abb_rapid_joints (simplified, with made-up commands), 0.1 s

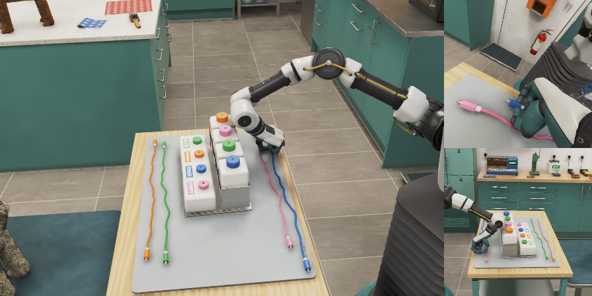R joints -40 134 63 -43 97 5, 411 -502 854, -7 -20 -98, -94 35 0, 1, tips 18 34 106, 19 56 109, 7 45 63, -10 43 56, -22 41 51. Torso joints 186. Base. Camera 1056 600 1741, -32 -76 -57, -91 40 -3
MoveAbsJ [-39.9,133.6,63.0,-42.8,96.8,4.5], v10, fine, tool0;
g_MoveTo 1.3;
Set_thumb [17.8,34.1,106.3];
Set_index [18.8,56.2,108.7];
Set_middle [6.5,44.7,62.8];
Set_ring [-10.3,42.8,55.8];
Set_little [-21.8,41.3,51.0];
Set_torso [185.9];
Set_base [0.0,0.0,0.0];

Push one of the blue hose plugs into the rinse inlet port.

MoveAbsJ [-38.5,133.5,63.4,-43.3,97.7,4.7], v60, fine, tool0;
g_MoveTo 0.0;
Set_thumb [20.9,58.2,90.3];
Set_index [24.7,28.2,85.7];
Set_middle [6.6,44.8,62.8];
Set_ring [-10.6,42.3,56.2];
Set_little [-21.0,40.4,51.7];
Set_base [0.1,0.2,0.0];
